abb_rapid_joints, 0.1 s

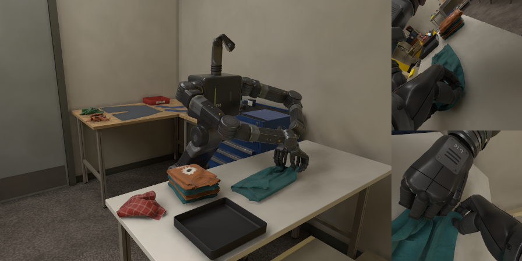R joints 66 -4 -84 55 88 -50 -37, 469 178 844, 0 1 -100, 5 100 1, 0, tips 17 43 122, 22 58 125, 4 57 125, -13 53 122, -28 55 110. L joints 63 60 -91 106 106 -42 -60, 365 173 844, 1 -8 -100, -4 100 -8, 0, tips 16 -43 122, 21 -58 125, 4 -57 124, -13 -55 122, -28 -57 109. Torso joints 342. Base. Camera 1303 -1109 1482, -77 57 -29, 59 80 2
T_ROB_R: MoveAbsJ [66.2,-4.3,-84.4,54.6,87.8,-49.5,-37.5], vmax, fine, tool0;
T_ROB_R: g_MoveTo 0.0;
T_ROB_R: Set_thumb [16.7,43.1,121.8];
T_ROB_R: Set_index [21.5,58.4,125.2];
T_ROB_R: Set_middle [3.7,57.0,124.8];
T_ROB_R: Set_ring [-12.8,53.1,121.6];
T_ROB_R: Set_little [-27.7,54.5,109.5];
T_ROB_L: MoveAbsJ [63.3,59.6,-90.8,105.6,106.4,-42.0,-59.7], vmax, fine, tool0;
T_ROB_L: g_MoveTo 0.0;
T_ROB_L: Set_thumb [16.5,-43.2,121.7];
T_ROB_L: Set_index [21.0,-58.4,124.8];
T_ROB_L: Set_middle [3.8,-57.0,124.4];
T_ROB_L: Set_ring [-12.8,-54.6,121.5];
T_ROB_L: Set_little [-27.8,-56.7,109.4];
Set_torso [342.2];
Set_base [0.0,0.0,0.0];

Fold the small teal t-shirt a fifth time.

T_ROB_R: MoveAbsJ [67.5,-1.8,-83.3,58.7,88.1,-50.4,-35.8], vmax, fine, tool0;
T_ROB_R: Set_thumb [16.7,55.2,116.7];
T_ROB_R: Set_index [20.6,47.7,121.3];
T_ROB_R: Set_middle [4.0,52.8,122.9];
T_ROB_R: Set_little [-27.6,54.2,109.5];
T_ROB_L: MoveAbsJ [66.7,59.2,-91.4,107.7,105.0,-43.8,-54.8], vmax, fine, tool0;
T_ROB_L: Set_thumb [17.4,-55.2,116.8];
T_ROB_L: Set_index [20.5,-49.2,121.6];
T_ROB_L: Set_middle [3.9,-54.4,123.5];
T_ROB_L: Set_little [-27.7,-55.9,109.4];
Set_base [0.0,0.1,0.0];
